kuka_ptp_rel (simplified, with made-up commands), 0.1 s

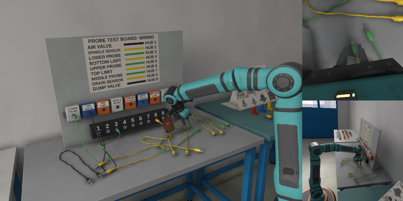R joints 3 2 108 -27 78 -70, 635 -132 36, -13 -44 -89, -96 28 0, 30. Base. Camera 12 948 582, 61 -74 -30, -78 -62 -5

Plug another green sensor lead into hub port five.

PTP_REL {A1 0.03, A2 0.04, A3 0.29, A4 -0.04, A5 -0.31, A6 0.13}
